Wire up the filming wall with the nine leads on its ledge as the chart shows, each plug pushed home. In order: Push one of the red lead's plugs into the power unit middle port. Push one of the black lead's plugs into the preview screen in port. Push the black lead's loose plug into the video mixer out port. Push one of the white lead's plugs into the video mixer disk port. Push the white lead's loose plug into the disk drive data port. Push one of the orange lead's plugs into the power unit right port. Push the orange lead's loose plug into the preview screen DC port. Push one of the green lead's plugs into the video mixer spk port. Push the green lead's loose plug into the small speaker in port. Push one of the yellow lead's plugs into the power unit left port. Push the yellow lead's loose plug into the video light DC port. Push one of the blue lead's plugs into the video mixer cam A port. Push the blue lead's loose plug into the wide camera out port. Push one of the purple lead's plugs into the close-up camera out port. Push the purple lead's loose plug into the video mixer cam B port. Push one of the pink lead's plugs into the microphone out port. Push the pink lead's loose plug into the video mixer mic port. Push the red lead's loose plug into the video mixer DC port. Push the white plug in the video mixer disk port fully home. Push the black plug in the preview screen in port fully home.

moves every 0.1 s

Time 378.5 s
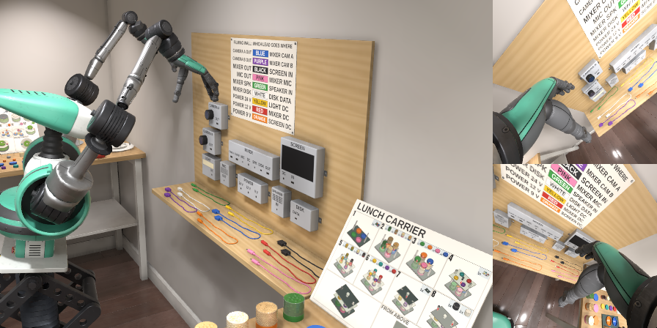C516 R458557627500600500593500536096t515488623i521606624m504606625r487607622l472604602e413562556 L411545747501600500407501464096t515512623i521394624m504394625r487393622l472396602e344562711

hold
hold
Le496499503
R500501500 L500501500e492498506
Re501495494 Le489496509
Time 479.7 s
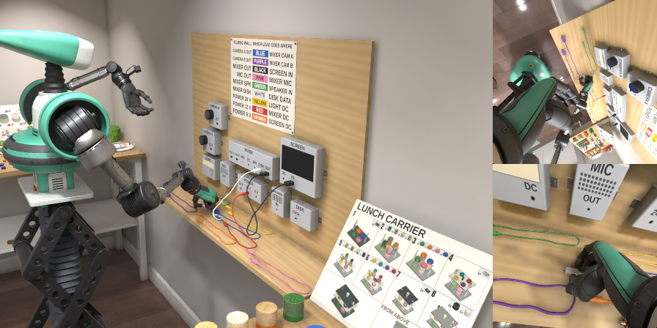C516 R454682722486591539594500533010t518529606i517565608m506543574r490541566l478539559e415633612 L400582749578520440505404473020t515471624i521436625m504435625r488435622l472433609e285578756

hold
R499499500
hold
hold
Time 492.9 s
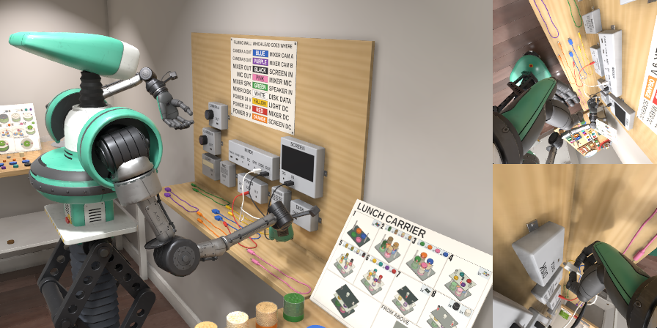C516 R527656627495498600517599503002t520534607i518556609m507545561r490544555l478542550e455640531 L448581684578520441505404473020t515471624i521436625m504435625r488435622l472433609e333578690

R501500500500498501500m500500501r500500501l500500501
R502500499499494501500
R504500499498491501500
R504500500498488502500
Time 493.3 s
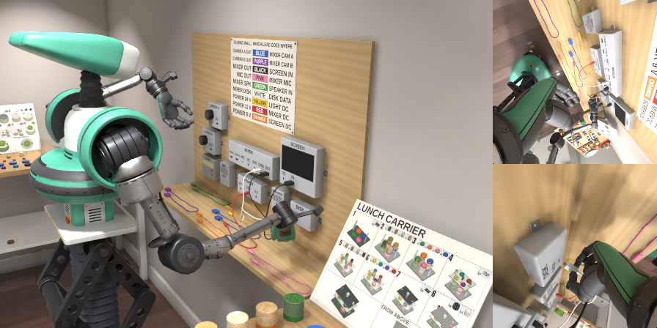C516 R528656627488499599516599503002t520534607i518556609m507545562r490544556l478542551e458639532 L447581684578520441505404473020t515471624i521436625m504435625r488435622l472433609e333578690

R504499500498487503500
R504499499499488502500
R503499499499490501500
R502500500499492501500
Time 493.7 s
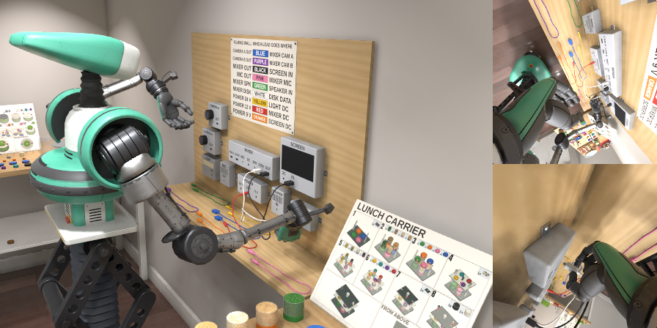C516 R529656627471500596512599503002t520534607i518556609m507545562r490544556l478542551e466634535 L448582684578520441505404473020t515471624i521436625m504435625r488435622l472433609e333578690

R501500500499495501500
hold
R500499499499499500500
hold
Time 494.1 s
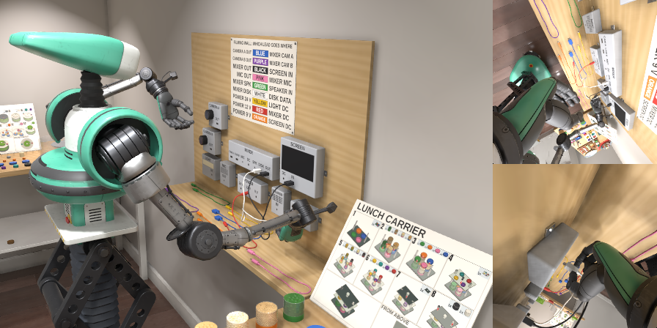C516 R529657627466501594511599503002t520534607i518556609m507545562r490544556l478542551e469632536 L448582684578520441505404473020t515471624i521436625m504435625r488435622l472433609e333578690

R501499500500500500500
hold
hold
R501500501499500501500
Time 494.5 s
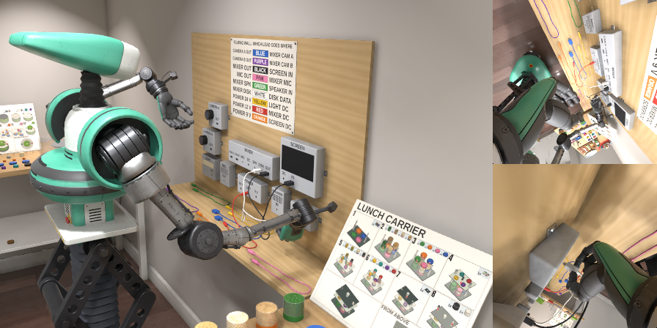C516 R529656627466501594511599503002t520534607i518556609m507545562r490544556l478542551e469632536 L448582684578520441505404473020t515471624i521436625m504435625r488435622l472433609e333578690

R502500502499500502500
R503500503
R504500503
hold
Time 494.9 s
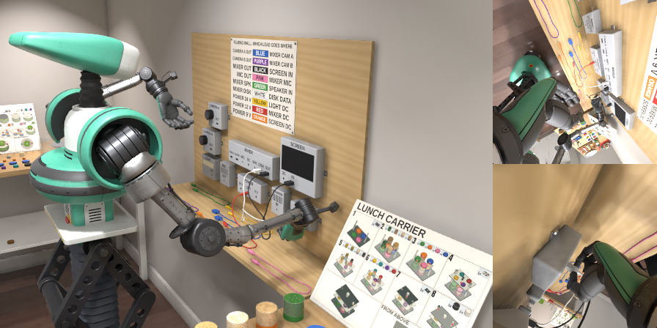C516 R530657628466501594509600502002t518534606i518556609m507545562r490544556l478542551e470631538 L447581684578520441505404473020t515471624i521436625m504435625r488435622l472433609e333578690

Rt501514492i503486491
Rt501516490i503484489
Rt501519488i504482487
Rt502521487i504480485
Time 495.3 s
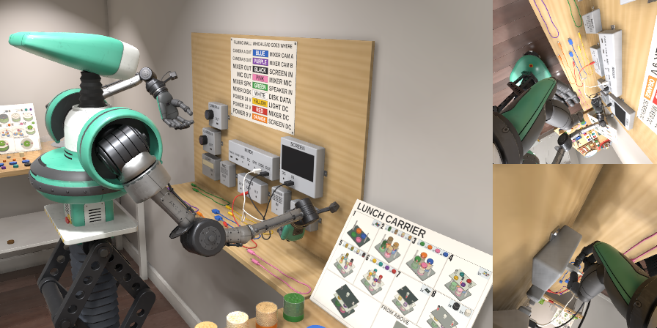C516 R530657628466501594509600502002t518534606i519556609m507545562r490544556l478542551e471631538 L447581684578520441505404473020t515471624i521436625m504435625r488435622l472433609e333578690

R502498500t503524484i505478482
R503498500
R504497500
R504497500
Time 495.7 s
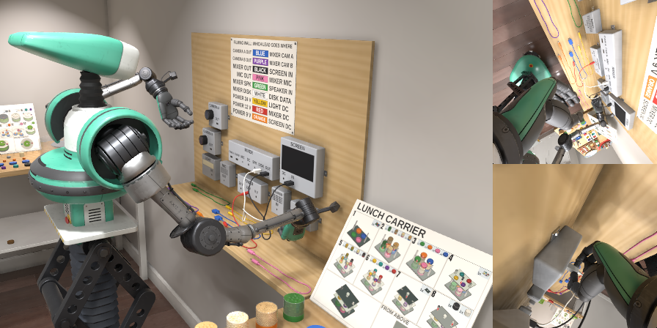C516 R530656628466501594509600502002t518535607i518557609m507545562r490544556l478542551e471630538 L447581684578520441505404473020t515471624i521436625m504435625r488435622l472433609e333578690

R505497501500500500500
R506498502499500501500
R508497502499501501500
R508497503499501501500
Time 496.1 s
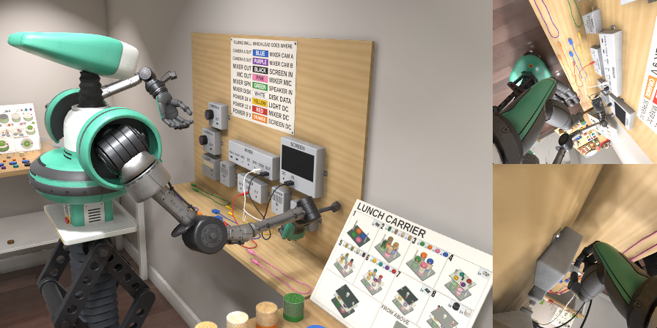C516 R531656628466502594507600500001t517535607i518557609m507545562r490544556l478542551e472630539 L447581684578520441505404473020t515471624i521436625m504435625r488435622l472433609e333578690

R508497503499500501500
R509497504499500501500
R509497504500501501500
R509497504
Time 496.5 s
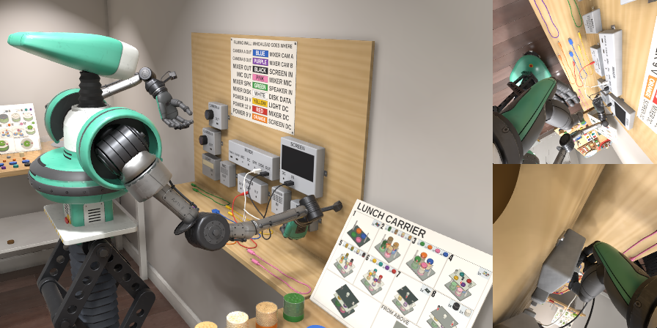C516 R532656628466503594505600499001t516535606i518557609m507545562r490544556l478542551e474628540 L447581684578520441505404473020t515471624i521436625m504435625r488435622l472433609e333578690

R508498503
hold
hold
hold
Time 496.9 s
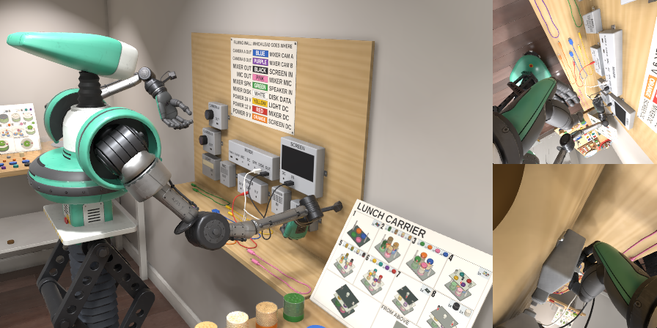C516 R532656628466503594505600499002t516535607i518557609m507545562r490544556l478542551e474628541 L447581684578520441504404473020t515471624i521436625m504435625r488435622l472433609e333578690

R505498502502500497500
R502499501503500494500
R500499500504500493500
R498499499504499493500
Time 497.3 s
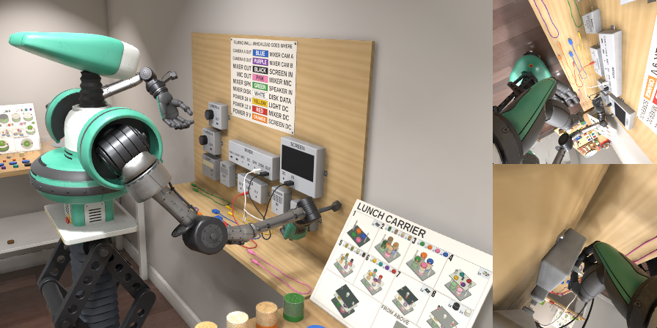C516 R532656628467501594512599503002t517534607i518557609m507545562r490544556l478542551e472630539 L448581684578520441505404473020t515471624i521436625m504435625r488435622l472433609e333578690

R498499499503499495500
hold
hold
Rt502519488i504482487
Rt500507497i501493497
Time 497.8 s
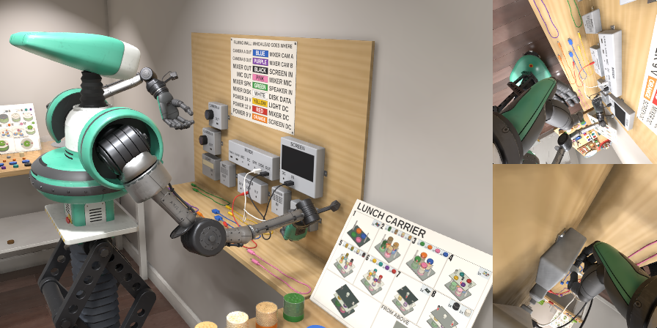C516 R532656628466500594514599505002t517534607i518557609m507545562r490544556l478542551e471631538 L448582684578520441505404473020t515471624i521436625m504435625r488435622l472433609e333578690

Rt500499500i500501500
Rt500498500
Rt500497500i500502500
Rt500497500i500502500
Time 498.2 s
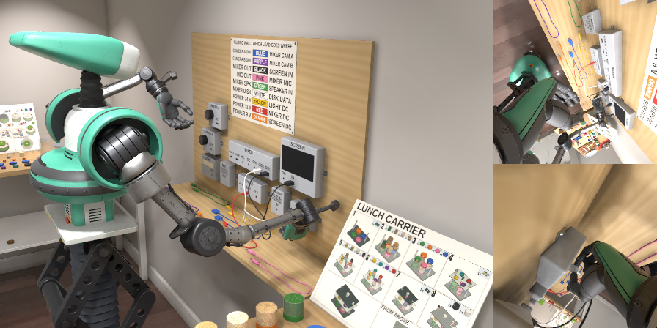C516 R532656628466500594515599505005t517533607i518559609m507545562r490544556l478542551e470631538 L448581684578520441505404473020t515471624i521436625m504435625r488435622l472433609e333578690

Rt500495500i499506499m500499502r500499501l500499501
Rt500497500i499506499m500499506r500500503l500500503
Rt500499500i500503499r500499504l500499504
Rm500500506r500496505l501498506
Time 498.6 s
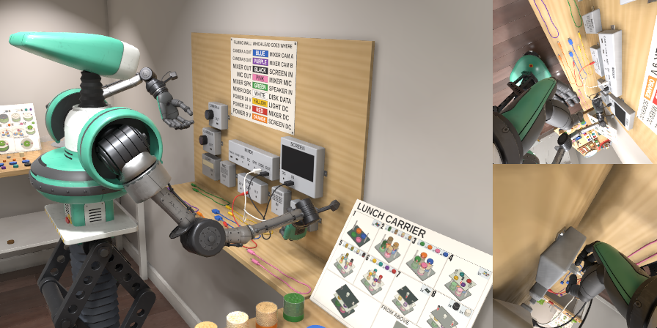C516 R532656628466500594515599505011t517529607i517565608m507544567r490543559l478542553e470631538 L448582684578520441505404473020t515471624i521436625m504435625r488435622l472433609e333578690

Rm500500506r500498506
Rt500501500m500499505r500500504l500500502
Rr500501503l500500502
Rr500500502
